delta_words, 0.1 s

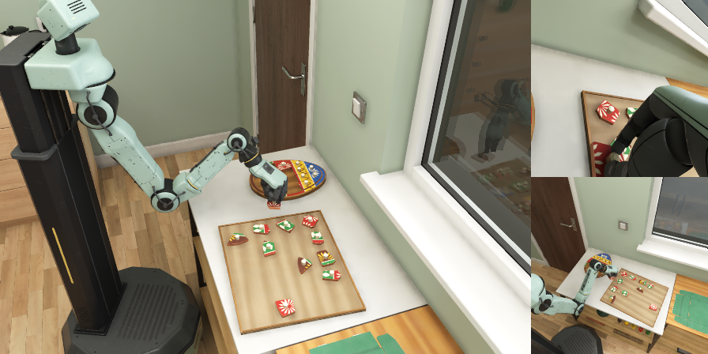R 12 1179 1432, 0 100 -1, 90 0 -43, 2, tips 20 41 148, 22 70 150, 8 54 76, -13 51 67. Base. Camera 2025, -1 60 80, 100 2 0

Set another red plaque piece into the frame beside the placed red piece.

R right 13 down 1 away 57 ccw 4 close 2t502510498i501491497m500500500r500499501 B500500500
